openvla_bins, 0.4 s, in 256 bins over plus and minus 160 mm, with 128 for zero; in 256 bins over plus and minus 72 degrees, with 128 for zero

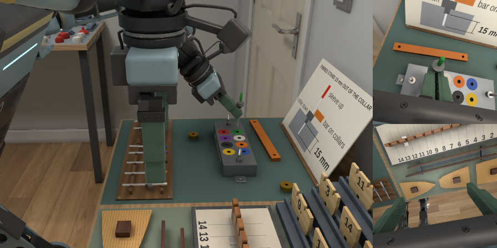R -33 23 446, 0 90 44, 2 44 -90, 110. L 120 -30 914, 67 65 34, 3 44 -90, 3. Base. Camera 1303, 0 -90 -44

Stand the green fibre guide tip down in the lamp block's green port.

128 128 128 128 128 128 255 129 130 128 128 128 128 0 128 128 128
